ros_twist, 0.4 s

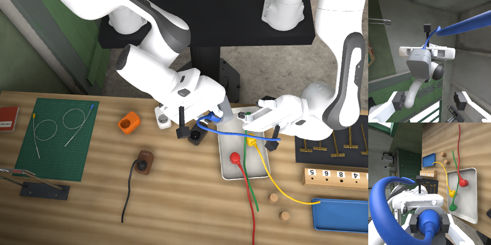R 722 46 316, 29 76 -58, 1 -61 -79, 33. L 683 156 274, 0 -86 50, 0 50 86, 76. Camera 1069 50 1083, -39 -10 -92, -4 100 -9

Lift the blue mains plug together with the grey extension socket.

right_twist: {linear: {x: -0.043, y: 0.152, z: -0.034}, angular: {x: 0.26, y: 0.08, z: 0.11}}
right_gripper: {position: 0.000}
left_twist: {linear: {x: 0.000, y: -0.001, z: 0.000}, angular: {x: 0.00, y: 0.00, z: 0.00}}
left_gripper: {position: 0.076}
